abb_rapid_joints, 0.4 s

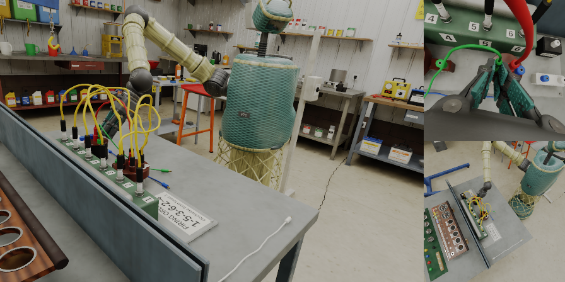R joints 140 43 29 116 -107 -55 96, 778 -337 120, 53 -25 -81, -43 -90 -1, 10. Torso joints 533. Base. Camera 1484 376 467, -87 -36 -34, -42 90 11
MoveAbsJ [140.2,42.8,29.4,116.0,-106.7,-54.8,96.4], vmax, fine, tool0;
g_MoveTo 9.7;
Set_torso [532.6];
Set_base [0.0,0.0,0.0];

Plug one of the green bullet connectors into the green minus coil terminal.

MoveAbsJ [138.7,42.8,29.3,115.1,-104.5,-53.7,94.7], vmax, fine, tool0;
g_MoveTo 5.5;
Set_torso [531.6];
